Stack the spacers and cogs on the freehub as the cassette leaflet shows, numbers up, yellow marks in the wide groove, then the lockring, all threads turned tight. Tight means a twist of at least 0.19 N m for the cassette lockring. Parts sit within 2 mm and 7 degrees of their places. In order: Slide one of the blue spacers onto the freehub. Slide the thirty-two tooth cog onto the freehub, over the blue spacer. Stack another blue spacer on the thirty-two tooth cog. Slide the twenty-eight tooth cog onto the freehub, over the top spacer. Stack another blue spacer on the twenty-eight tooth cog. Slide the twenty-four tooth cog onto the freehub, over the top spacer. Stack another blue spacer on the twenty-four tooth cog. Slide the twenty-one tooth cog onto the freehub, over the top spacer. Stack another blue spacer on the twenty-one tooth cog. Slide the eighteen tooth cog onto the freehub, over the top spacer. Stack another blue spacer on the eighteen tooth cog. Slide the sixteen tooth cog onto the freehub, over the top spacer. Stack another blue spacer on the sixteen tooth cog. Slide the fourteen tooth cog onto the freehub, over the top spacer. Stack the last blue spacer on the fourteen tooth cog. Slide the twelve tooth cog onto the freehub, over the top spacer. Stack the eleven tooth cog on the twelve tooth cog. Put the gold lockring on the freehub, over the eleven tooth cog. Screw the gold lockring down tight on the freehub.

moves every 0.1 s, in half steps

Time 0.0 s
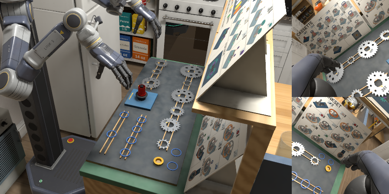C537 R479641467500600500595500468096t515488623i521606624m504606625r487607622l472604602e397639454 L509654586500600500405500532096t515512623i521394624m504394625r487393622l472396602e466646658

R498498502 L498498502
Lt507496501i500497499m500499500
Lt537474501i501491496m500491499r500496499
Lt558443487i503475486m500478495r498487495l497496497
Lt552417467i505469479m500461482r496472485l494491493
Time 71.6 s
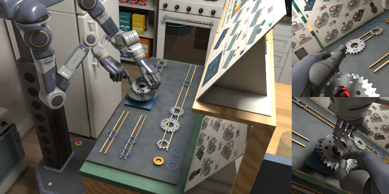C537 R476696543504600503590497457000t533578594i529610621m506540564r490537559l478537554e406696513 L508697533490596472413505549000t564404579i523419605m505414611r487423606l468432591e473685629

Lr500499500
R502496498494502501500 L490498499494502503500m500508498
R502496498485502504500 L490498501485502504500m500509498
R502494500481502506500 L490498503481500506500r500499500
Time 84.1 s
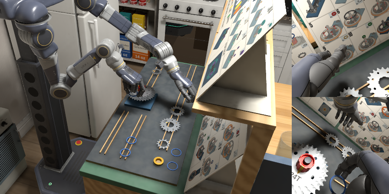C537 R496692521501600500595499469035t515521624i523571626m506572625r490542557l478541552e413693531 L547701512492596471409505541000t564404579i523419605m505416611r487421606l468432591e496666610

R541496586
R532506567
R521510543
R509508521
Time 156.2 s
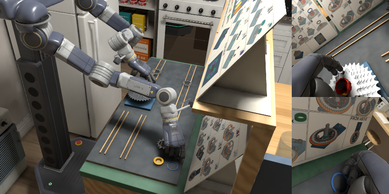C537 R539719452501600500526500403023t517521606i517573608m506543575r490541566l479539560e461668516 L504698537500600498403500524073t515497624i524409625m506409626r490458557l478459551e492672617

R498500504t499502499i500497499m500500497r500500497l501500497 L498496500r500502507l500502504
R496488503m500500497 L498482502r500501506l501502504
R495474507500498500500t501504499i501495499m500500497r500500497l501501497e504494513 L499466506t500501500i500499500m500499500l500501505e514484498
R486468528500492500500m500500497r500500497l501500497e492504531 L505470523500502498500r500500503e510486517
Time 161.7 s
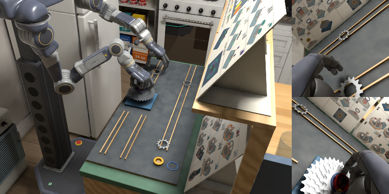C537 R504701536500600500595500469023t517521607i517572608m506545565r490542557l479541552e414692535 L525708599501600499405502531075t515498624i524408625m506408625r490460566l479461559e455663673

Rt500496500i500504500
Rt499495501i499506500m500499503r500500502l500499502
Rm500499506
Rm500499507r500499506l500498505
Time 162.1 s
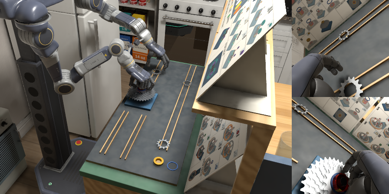C537 R504701536500600500595500469031t516516607i516578608m506543569r490542559l478540554e414692535 L525708599501600499405502531075t515498624i524408625m506408625r490460566l479461559e455663673

R498498500m500500506
R498494500r500500504l500500503
R498486500m500500502r500500502l501500502
R498472498r500500502e511490522
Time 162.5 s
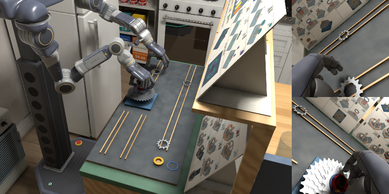C537 R504699536500600500595500469031t516515608i516579608m506543574r490541564l479539558e415692536 L525708599501600499405502531075t515498624i524408625m506408625r490460566l479461559e455663673

R498460498m500500501l501500502
R498462500
R496470499r500499501l500500501
R496482499
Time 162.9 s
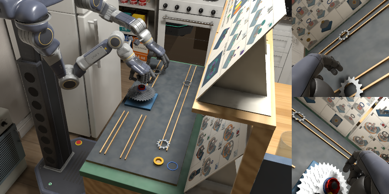C537 R504692536500600500595500469031t516515608i516579608m506543574r490541566l479539559e418689541 L525708599501600499405502531075t515498624i524408625m506408625r490460566l479461559e455663673

R498494498
hold
hold
R503502480500504498500
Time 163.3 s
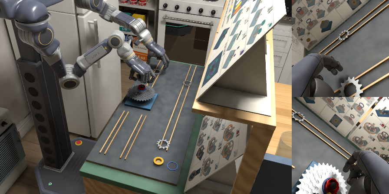C537 R504692536500600500595500469031t516515608i516579608m506543574r490540566l479539560e419689541 L525708599501600499405502531075t515498624i524408625m506408625r490460566l479461559e455663672

R510508457500510498500
R517514428500516500500
R522520408500520500500
R525520398500522500500
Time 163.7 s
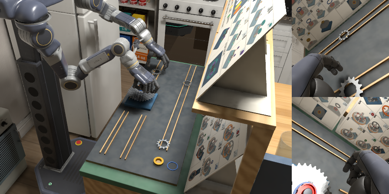C537 R508695522500600500591500459031t516515608i516579608m506544574r490540566l479539560e422689539 L525708599501600499405502531075t515498624i524408625m506408625r490460566l479461559e455663672

R525520396500524500500
R525520396500524498500e537488497
R525520396500522498500
R525520398498522498500
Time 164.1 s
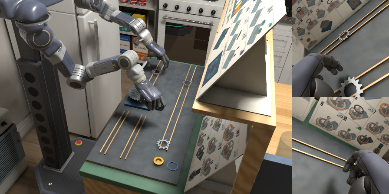C537 R516700496500600501581501441031t516515608i516579608m506544574r490540566l479539560e430687537 L525708599501600499405502531075t515498624i524408625m506408625r490460566l479461559e455663673

R525520396498524500500
R525522396500524500500
R525520396498524498500
R525520396498522498500
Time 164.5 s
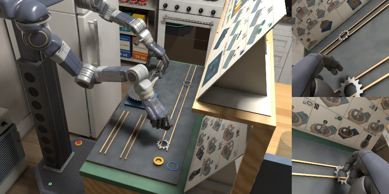C537 R522705473500600500569500428031t516515608i516579608m506544574r490540566l479539560e442682533 L525708599501600499405502531075t515498624i524408625m506408625r490460566l479461559e455663673

R527520397498522498500 L496500499
R527520399498524498500 L496512499
R527520399498524500500e556462453 L498524498t500497500i500502500m500502500
R527520399498524500500e553458444 L498528498t500495501
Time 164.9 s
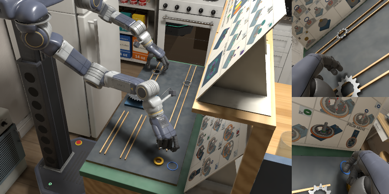C537 R529710450499600501555501417031t516515608i516579608m506544574r490540566l479539560e454675523 L525711599501600499405502531073t515497624i523409625m506409625r490460566l479461559e454664672

R525518402498522498500e544460437 L498524500t500498500i500502500m500502500
R518514422498516498500 L496516499t500496500m500502500
R513508447498512498500 L498508502t500502500m500500499
R505502474 Lt500501500m500501500
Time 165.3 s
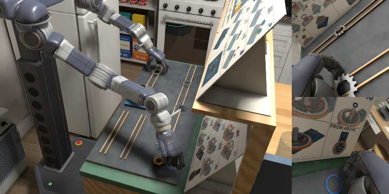C537 R533713435500600500545500411031t516515608i516579608m506544574r490540566l479539560e462668511 L525715599501600500405502531070t515495625i523410625m506411625r490460566l479461559e452665671

hold
hold
Lt500497500i500504500m500504500
Lt500496500i500505500m500505500
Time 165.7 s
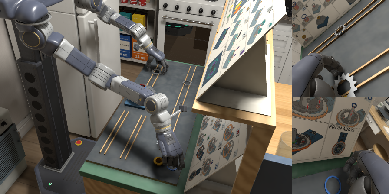C537 R533713435500600500545500411031t516515608i516579608m506544574r490540566l479539560e462668511 L525715599501600499405502531067t515495625i523412625m506413625r490460566l479461559e452665671

Lt500496500m500505500
Lt500496500i500505500m500505500
Lt500496500i500505500m500505500
Lt500496500i500505500m500505500
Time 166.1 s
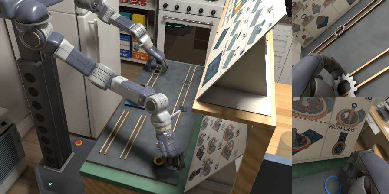C537 R533713435500600500545500411031t516515608i516579608m506544574r490540566l479539560e462668511 L525715599501600499405502531057t515490625i523418625m506419625r490460566l479461559e452665671

Lt500496500i500505500m500505500
Lt500501500i501500500m500501500
Lt500496500i500501500m500502499
Lt500490500i500503500m500503499r500500497l500500498
L496496498t501487499i499505500m500505499
L496484498l501500497
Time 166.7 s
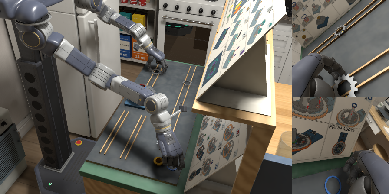C537 R533713435500600500545500411031t516515608i516579608m506544574r490540566l479539560e462668511 L525714599501600499405501531054t515489625i524419626m506420625r490460563l479461558e452665671

L495472493t501488499i499507499m500507499r500500497l501499497
L488468470502498500500t500490499i500507499m500509499e532500490
L479468443t500490499i500506499m500511498r500500497l500500498
L472468422500496500500t500491499i500506500m500507499r500500497l500500498
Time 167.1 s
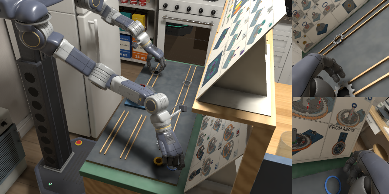C537 R533713435500600500545500411031t516515608i516579608m506544574r490540566l479539560e462668511 L522707590501600500405501530033t516477624i523428625m506429624r490460560l479460555e458666669

L467468411500494500500t500493499i500506500m500505500l500500498
L473472424500496500500t499500501i500503501m500502502r500500506l500500505e560524443
L485486462t499500501i500503500m500502501e534506470
Lt499500501i500504500m500503501
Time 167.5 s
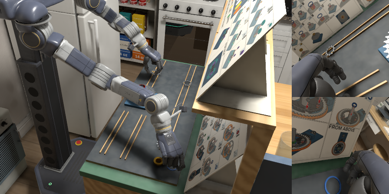C537 R533713435500600500545500411031t516515608i516579608m506544574r490540566l479539560e462668511 L518703577501600500404501528026t515474624i523433625m506433625r491460565l479461558e469671658

Lt500497500i500505500m500505500l500500502
L498498502t500496500m500505500
Lt500496500i500504500m500505500
Lt500496500i500505500m500505500
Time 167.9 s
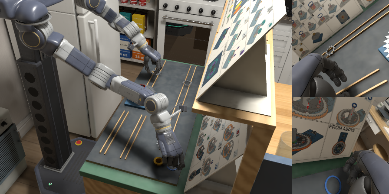C537 R533713435500600500545500411031t516515608i516579608m506544574r490540566l479539560e462668511 L518703578501600500404501528016t515470624i523438625m506439625r491460566l479461559e469671659

Lt500497500i500505500m500505500
Lt500496500i500505500m500505500
Lt500496500i500505500m500505500
Lt500496500i500505500m500505500
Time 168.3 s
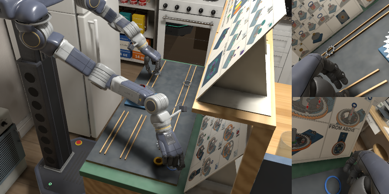C537 R533713435500600500545500411031t516515608i516579608m506544574r490540566l479539560e462668511 L518703578501600500404501528006t515465624i523444626m506445626r491460566l479461559e469671659

Lt500496500i500505500m500505500
Lt500496500i500505500m500504500
L499500504t500504500i500494500m500492500
L503504521t500514500i500487499m500482499
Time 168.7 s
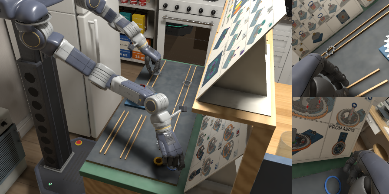C537 R533713435500600500545500411031t516515608i516579608m506544574r490540566l479539560e462668511 L518703578501600500404501528004t515464624i523446626m506445625r491460566l479461559e468671659

L509510541500502500500t500522500i501476500m500474500
L518516567500504500500t500526500i500475500m500474500
L524518580500504500500t500525500i500472500m500475500
L519514569498504500500e458468545
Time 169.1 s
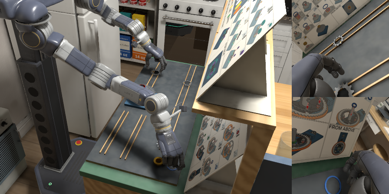C537 R533713435500600500545500411031t516515608i516579608m506544574r490540566l479539560e462668511 L523707593501600500405501530065t515493625i524414626m506413625r491460566l479461559e459667668

L512510548
L505504523
hold
hold
